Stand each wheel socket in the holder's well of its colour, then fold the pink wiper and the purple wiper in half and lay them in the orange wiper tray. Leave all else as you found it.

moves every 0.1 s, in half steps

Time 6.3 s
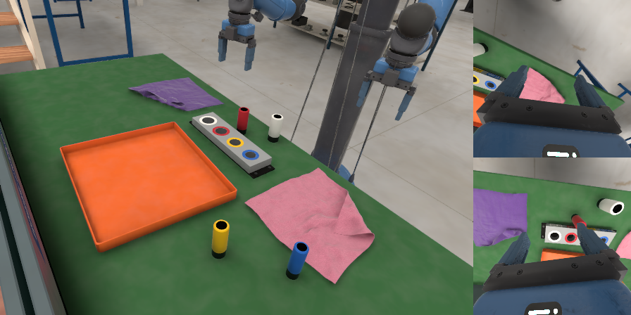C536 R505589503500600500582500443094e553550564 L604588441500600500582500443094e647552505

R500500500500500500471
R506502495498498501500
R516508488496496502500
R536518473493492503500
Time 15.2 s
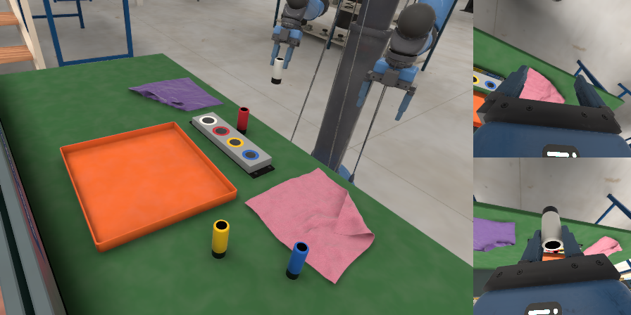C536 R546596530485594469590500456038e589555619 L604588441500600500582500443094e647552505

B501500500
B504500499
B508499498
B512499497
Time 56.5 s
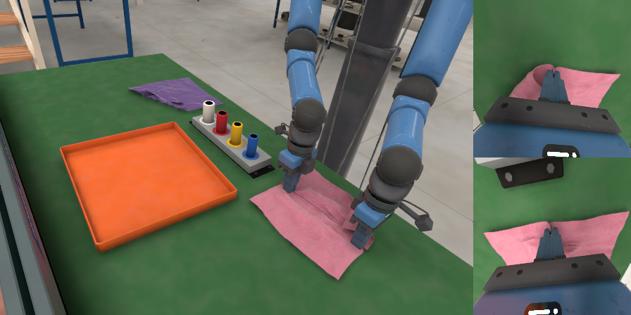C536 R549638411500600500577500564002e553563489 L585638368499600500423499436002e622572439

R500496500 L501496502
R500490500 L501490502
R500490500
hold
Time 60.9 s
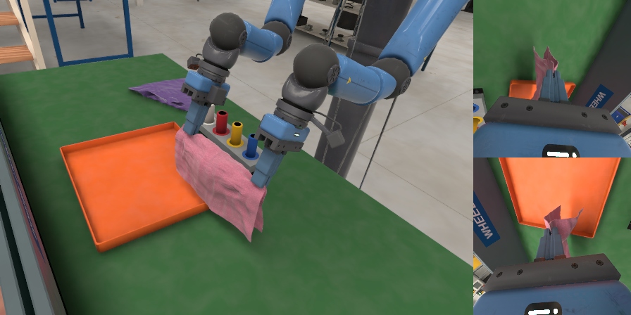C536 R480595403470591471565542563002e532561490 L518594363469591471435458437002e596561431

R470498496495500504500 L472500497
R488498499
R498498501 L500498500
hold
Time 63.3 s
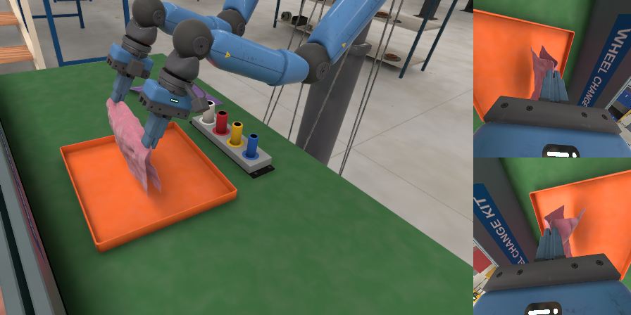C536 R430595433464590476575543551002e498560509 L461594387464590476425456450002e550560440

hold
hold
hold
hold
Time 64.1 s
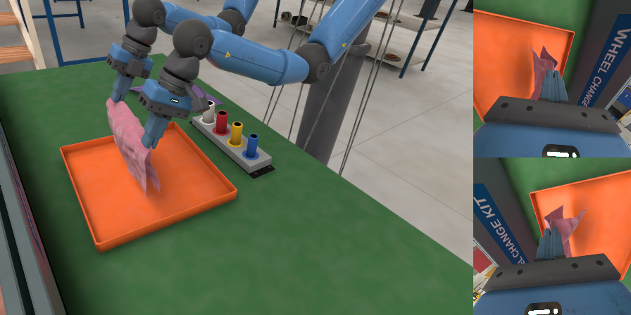C536 R430595433464590476575543551002e498560509 L461594387464590476426456449002e550560440

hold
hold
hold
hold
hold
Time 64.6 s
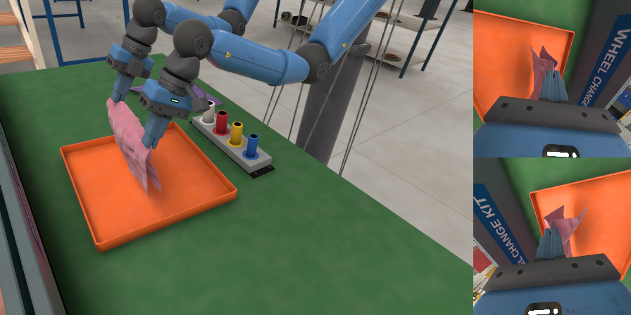C536 R430595433464590476575543551002e498560509 L461594387464590476426456449002e550560440

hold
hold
R500500500 L500500500
R493502494498500501500 L493502494498500501500
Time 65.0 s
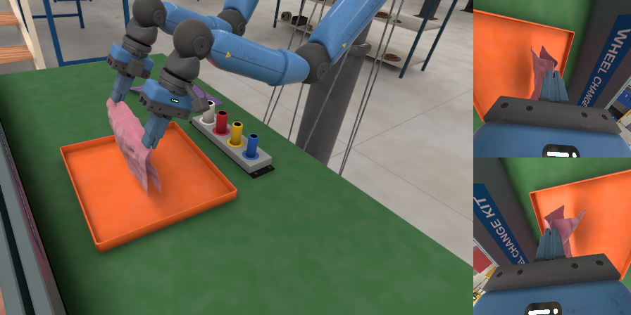C536 R430595433464590476575543551002e498560509 L461594387464590476426456449002e550560440

R483504488497500503500 L483504488497500503500
R468508477496500506500 L469508477496500506500
R454514466495500509500 L454514466493500510500
R436516452492500512500 L439518453492500510500
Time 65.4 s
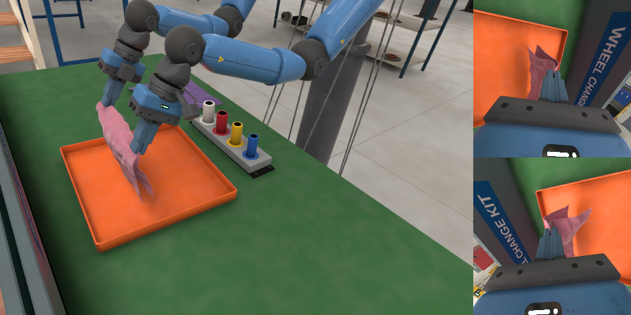C536 R424597428461588474573547550002e495557506 L455596382460588473428452451002e547556438

R427520446489500514500 L428522445491498513500
R430520449491500513500 L432520448491498513500
R439522453492500512500 L442522454492500510500
R470530478499500503500 L472530478498500501500
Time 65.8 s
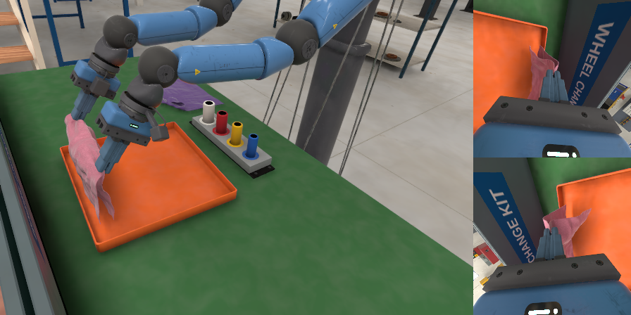C536 R408602417453582468568557547002e486544497 L440602371453582468432443453002e536543431

R510544508508500488500 L511544506508500490500
R535552523510500484500 L535554523510500484500
R545552530509500487500 L544552528508500488500
R546552532507500490500 L546552532507500490500
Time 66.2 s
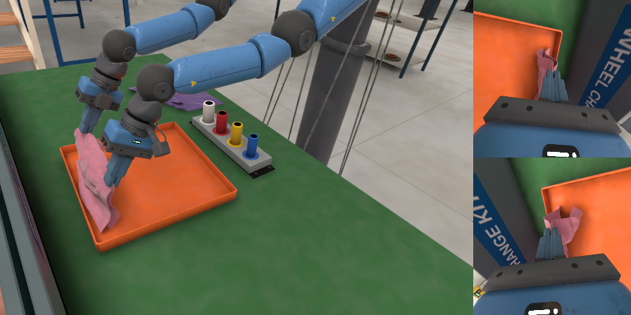C536 R414613421461588474573547550002e486543497 L445613375461588473427453450002e535542430

R543552531 L545552530
R539550528501500497500 L539550528501500497500
R539546526 L539548526501500497500
R536542525502500499500 L536542525
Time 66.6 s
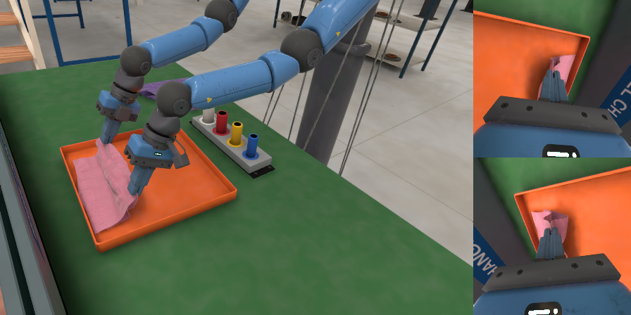C536 R423624427463590475574544551002e492553503 L454624381464590475426456449002e543552435

R533540524 L535540523
R532538523 L532538523
R532538521 L532536521
R524530518 L525530517
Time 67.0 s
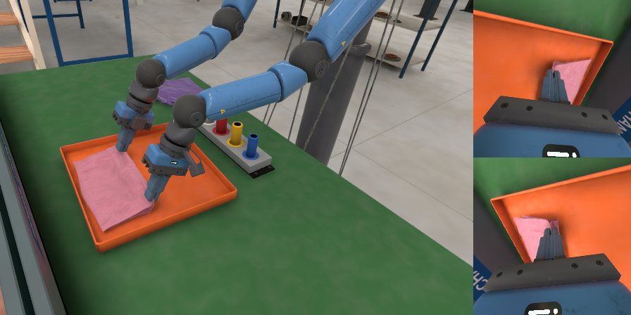C536 R430633432464590476574544551002e498559508 L462633386464590475426456449002e550559439

R517520512500500500515 L517520512500500500515
R510512507 L510510507
L503504503
hold
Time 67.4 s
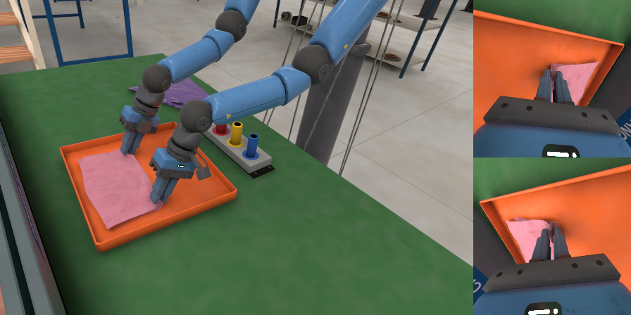C536 R432636433464590476574544551017e499560510 L464636388464590475426456449017e552561441

hold
L500500500
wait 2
R501486502 L500486500
R500468504500500500525 L501472502500500500525
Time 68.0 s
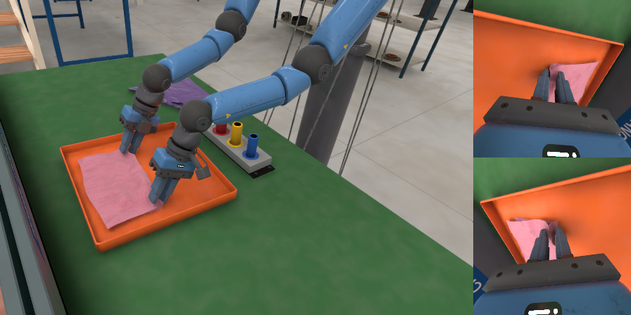C536 R432634433464590476574544551017e500561510 L464635388464590475426456449017e552561441

R499446516503498497500 L501450513502498499500
R496430535505496496500 L500434529505498497500
R493440565510496493500 L501440559508496494500
R488462594516494491500 L503458587511494491500
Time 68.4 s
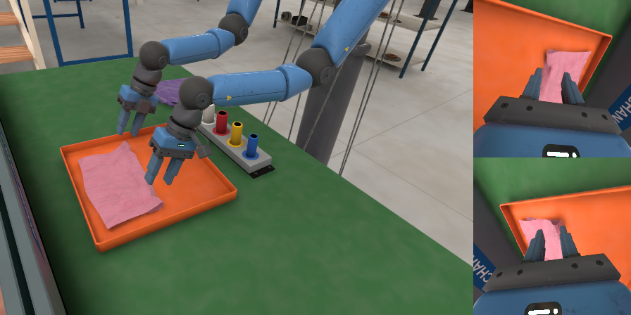C536 R431622441467592479574539554039e501565516 L464623395466592478426460446042e555564445

R485476606516492488500 L501474598513494490500
R485482610516492488500 L501484603516494491500
R487484610514492487500 L502488605516492491500
R487486610514492487500 L502488605515492489500
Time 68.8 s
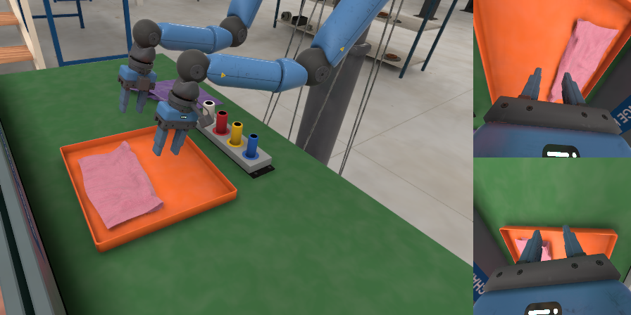C536 R428617465476596487573526563042e501568526 L465618417474596486427471439042e555566452

R488486609514492487500 L502486605514494487500
R487484610513490485500 L502486605512494488500
R487484610512490483500 L503486602509492487500
R488484607510492482500 L503486602509492485500
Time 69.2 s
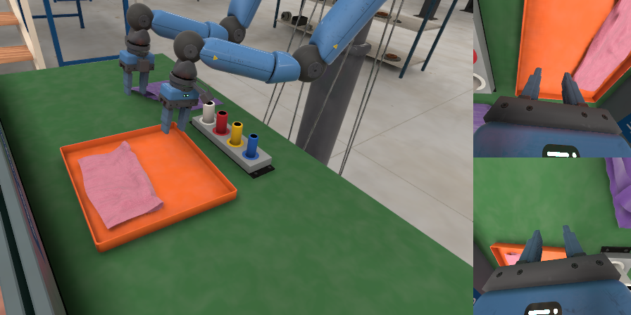C536 R426613489488599495571512570042e500570533 L465615440484598493428483432042e553565459

R487484601509492485500 L503484602509492485500
R487486592507492486500 L503486602509492485500
R493490567506494489500 L501486594507492486500
R497492541506496493500 L504488584506494489500
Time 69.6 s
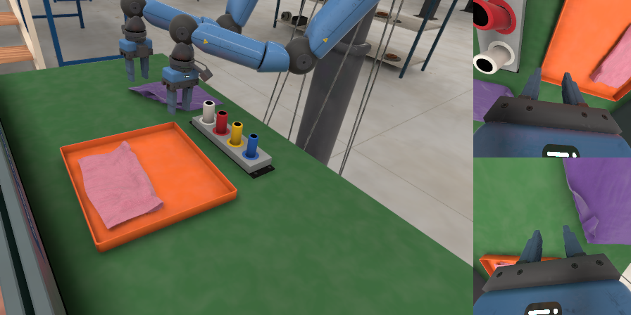C536 R424611508499600499568502574042e497569538 L466612462495600497431495427042e548563465

R498496519 L503490560505496491500
L503494536504498494500
L500498515
L500500504
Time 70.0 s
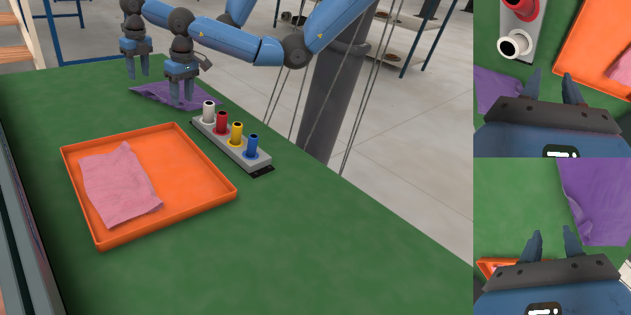C536 R423610510500600500567500574042e496569538 L466611471500600500433500426042e546562469

hold
L500498500
R501500502
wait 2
R503498501 L502498499
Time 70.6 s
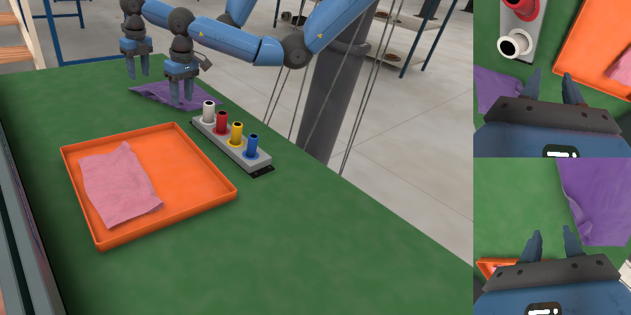C536 R423610510500600500567500574042e496569538 L466610471500600500433500426042e546561469

hold
R501500502 L502500499
hold
hold
B497498496
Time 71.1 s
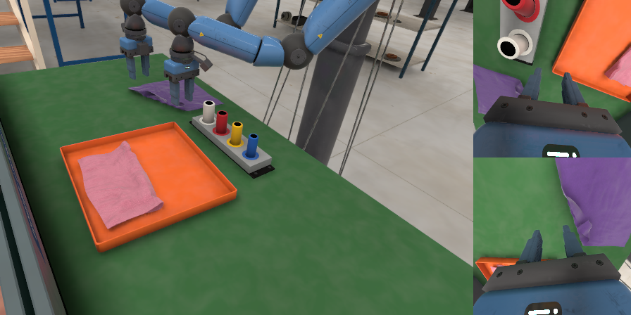C536 R423610511500600500567500574042e496569539 L467610471500600500433500426042e546562468

B490493485
B479486471
B470480461
B466478456
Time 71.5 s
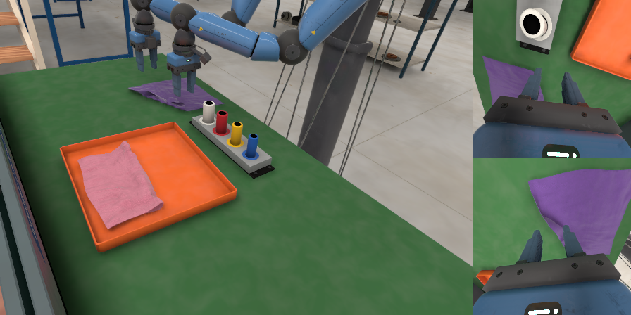C536 R427610536500600501574499568042e501569554 L466611493500600500426500433042e545562480

B468479458
B475484466
B486491479
hold
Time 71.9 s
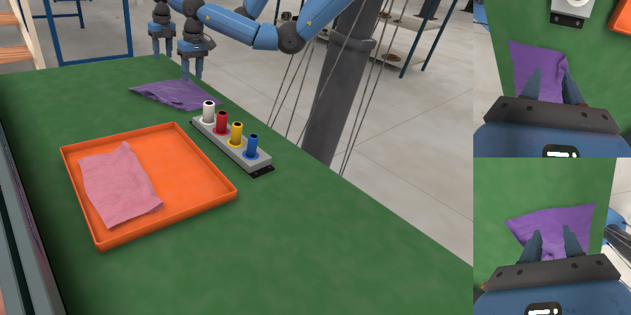C536 R434610563499600499580501561042e510569575 L469610516499600499420499440042e546562497

hold
L496504491502498499500
hold
hold
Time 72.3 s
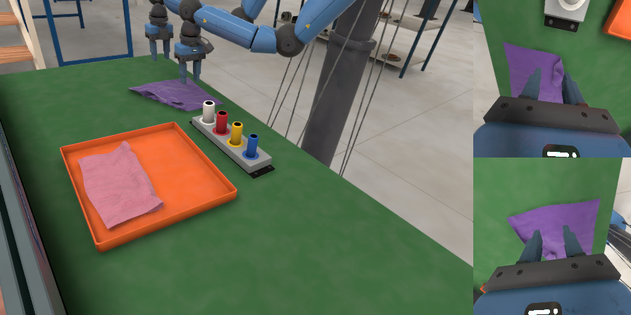C536 R432610559500600501579500561042e509569574 L467611512500600500421500439042e545562496

hold
hold
hold
hold
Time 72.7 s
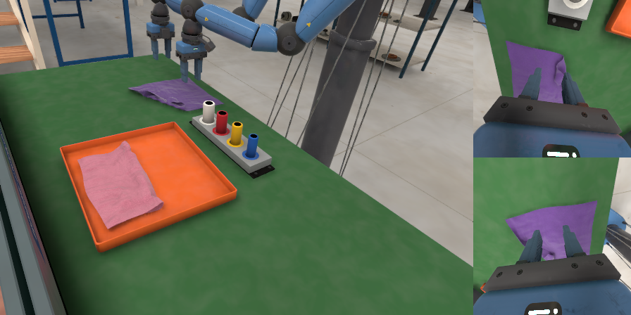C536 R433610561500600500579500561042e509569575 L468610514500600500421500439042e546562497

hold
R498512501 L503512505
R499530503500498500500 L505528511500498500500
R498556501500496500500 L509556516500496500500
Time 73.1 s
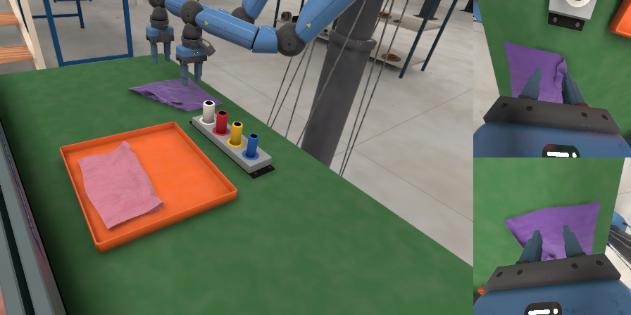C536 R432615560500600501579500562042e509569574 L468615515500600500422500438042e546562497

R495578498500496500500 L511578519500496500500
R495586498500496500500 L509586516
R496580500 L507580510500498500500
R498560501 L504560505
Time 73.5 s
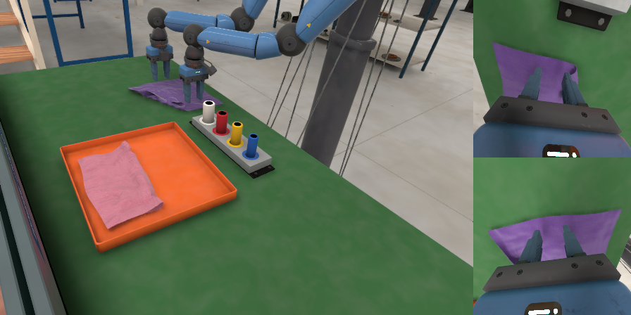C536 R431633560501600501577499564042e510570574 L470633518501600500423500436042e547562498

R500538500 L500538500
R502520499 L490520493
R502510499 L483510486
R500508500 L486508489
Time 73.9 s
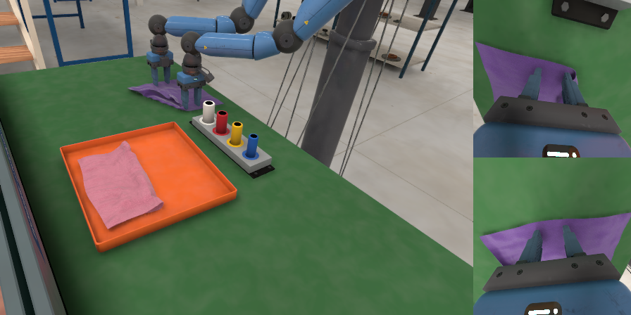C536 R431638560500600501577500563042e509569574 L468638516500600500423500436042e544560498

R500508500 L495508494
R500506500 L497506499
R500504500
L500504500
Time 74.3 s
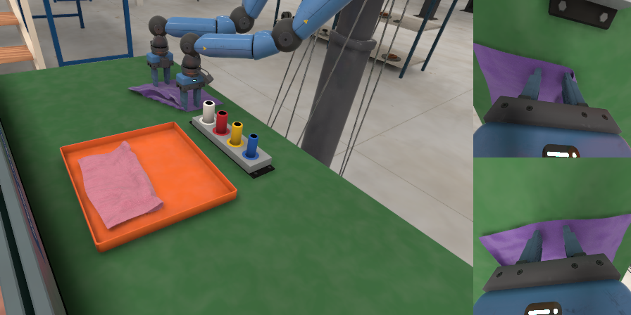C536 R431638560500600501577500563042e509569574 L468638516500600500423500436042e543559498

hold
R500504500499500498490 L500504500500500500490
R500504500499500498490 L500504500500500500490
R500504500500500500490 L500504500500500500490
R500504500500500500490
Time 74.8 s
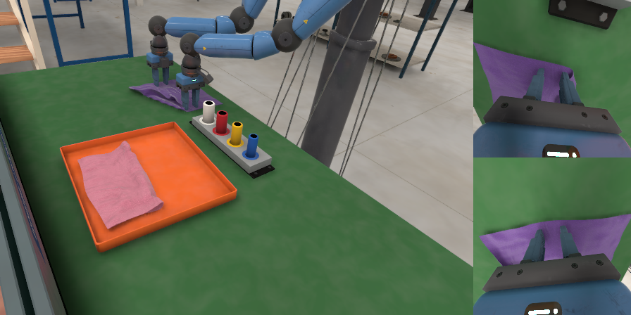C536 R431638560500600500577500563027e509569574 L468638516500600500423500436032e543559498

R501504502500500500490 L500504500500500500490
R501504502500500500490 L500504500500500500490
R500504500499500498490 L500504500500500500490
R500504500499500498492
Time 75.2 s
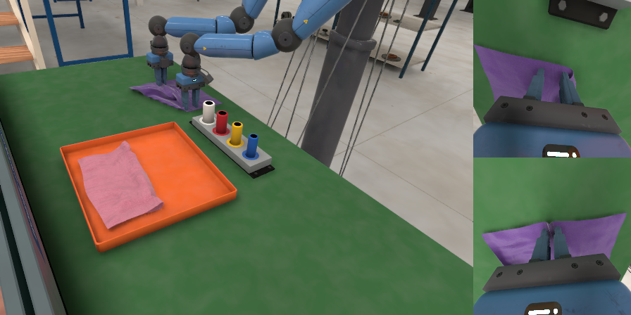C536 R431638560500600500577500563007e509569574 L468638516500600500423500436032e543559498

R500504500500500500493
hold
R500504500500500500495 L502504499500502500490
L502504499500502500490
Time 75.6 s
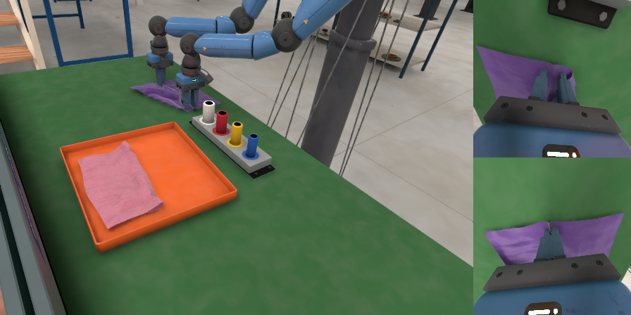C536 R431638560499600500577500563002e509569574 L467638516500600500423500437022e543559498

L502504499500500500490
L502504499500500500490
hold
L500504500500500500494
L500504500500500500494
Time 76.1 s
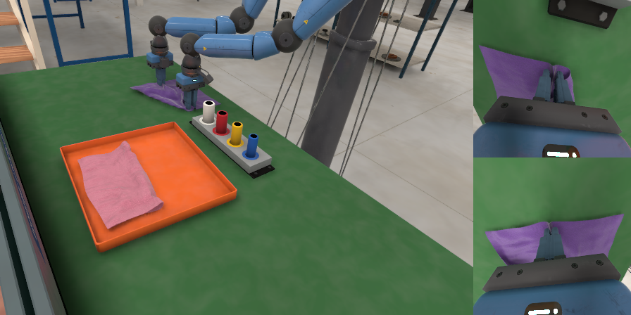C536 R431638560499600500577500563002e509569574 L468638516499600500423500436013e543560498

L502504499500500500494
hold
L502504499499500498495
hold
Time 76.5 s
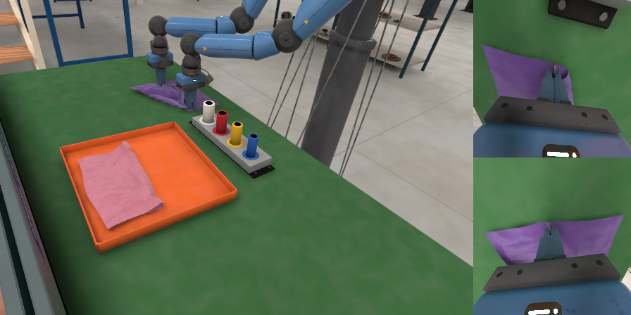C536 R431638560499600500577500563002e509569574 L468638516500600500423499436004e543560498

hold
hold
hold
hold
R502498499 L502498499
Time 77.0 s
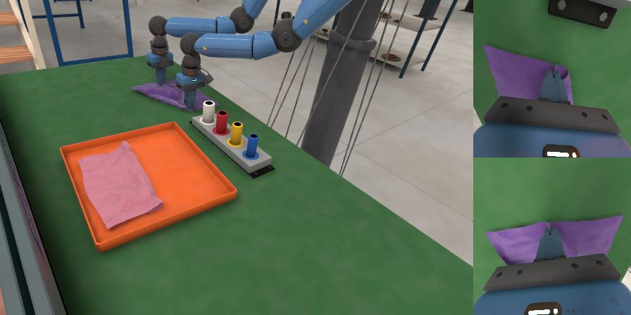C536 R431638560499600500577500563002e509569574 L468638516500600500423500436002e543560498

R502490499 L502492499
L500492500
hold
hold
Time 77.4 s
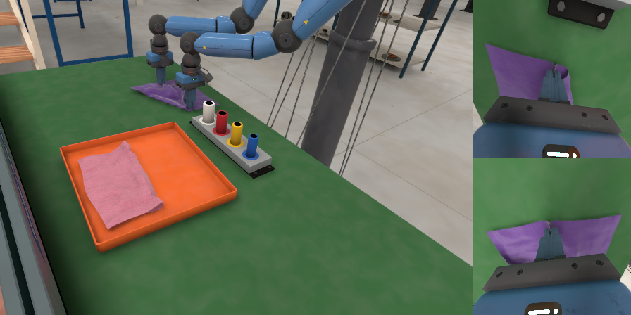C536 R431637560500600500577500563002e510570574 L468637516500600500423500436002e543560498

hold
hold
hold
L501500502
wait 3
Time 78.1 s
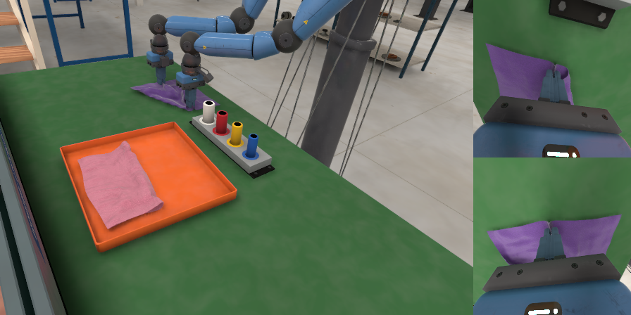C536 R431637560500600500577500563002e510570574 L468637516500600500423500436002e543560498

hold
hold
R500490500 L501490497
R501476497 L500478496
R501458493 L501458493
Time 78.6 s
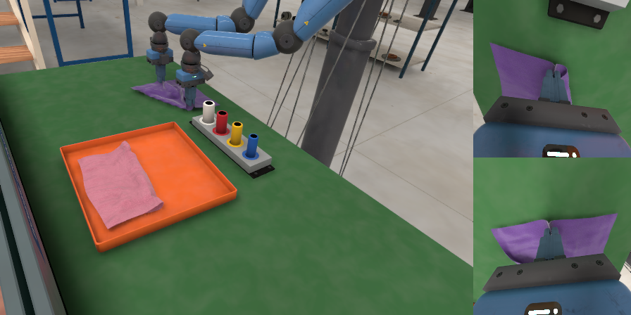C536 R431634560500600500577500563002e510570574 L468634515500600500423500436002e544560498

R500442487 L502442490
R502428481497500503500 L501430484497500503500
R503420479493500508500 L500420480494500507500
R502416475488500512500 L500416476489500514500
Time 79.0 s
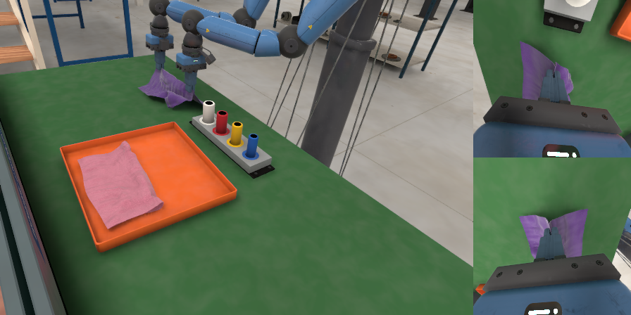C536 R431617555495600497577506563002e511570574 L468617512495600497423494437002e548563496

R502414471484500518500 L499414470484502518500
R505416463481502522500 L500414462481502522500
R504422452483502521500 L500420452481502522500
R504438432486502517500 L500438432484500518500
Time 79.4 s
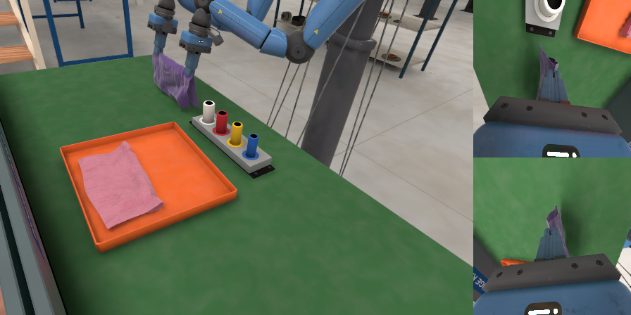C536 R432599546480597485575525561002e516572574 L468599502479597485424474440002e553566495

R502454413488502512500 L499456412488500512500
R501476401 L499478397494502505500
R501492396497502503500 L499492393497502503500
R502500395 L499500393498502501500
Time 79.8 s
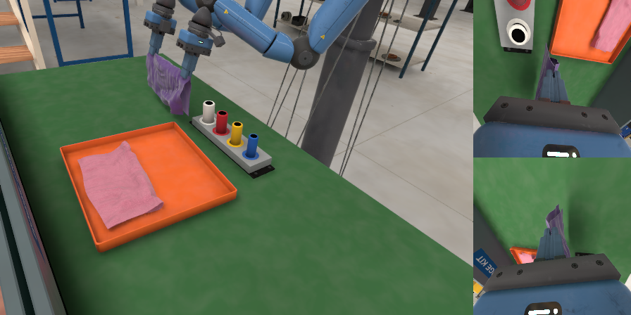C536 R432595524475595481575531558002e514571567 L467595480475595481425469442002e556568488

R505500396 L502500394
R505500396498502501500 L502498394498502501500
R505500396 L502500394
R505500396498502501500 L502500394497502503500
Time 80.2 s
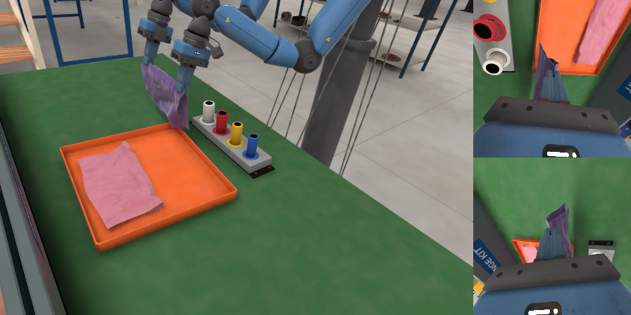C536 R433595501475595481576531557002e510567557 L468595456475595481424469443002e556568480

R502500395497502503500 L500500394
R502500395 L500502394497502503500
R504502399495502504500 L500502394495502504500
R505502401495502504500 L501500398495502504500
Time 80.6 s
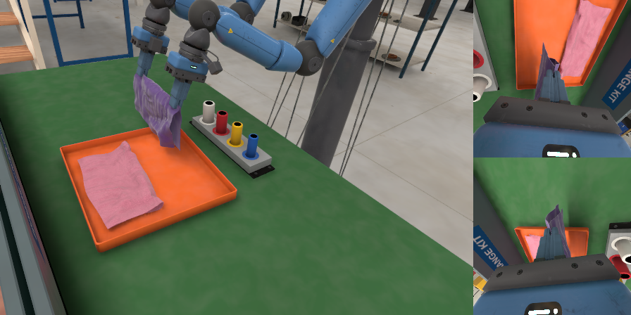C536 R434596478472594480576534555002e507560545 L467596432472594480424465445002e555567472

R504502403496502506500 L502500400496502506500
R503502402494502507500 L501502398494502507500
R503502402494502507500 L501504398494502507500
R504502403493502508500 L501504401494502507500
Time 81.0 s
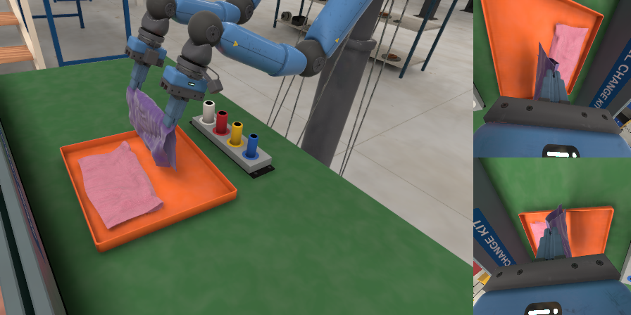C536 R435597456467592478575540553002e504551532 L467597410467592478425460447002e554564463

R503502406493502508500 L500502405493500508500
R504502417494502507500 L501502416493500508500
R502502433496500506500 L501502431494502507500
R501502455496500506500 L501500453
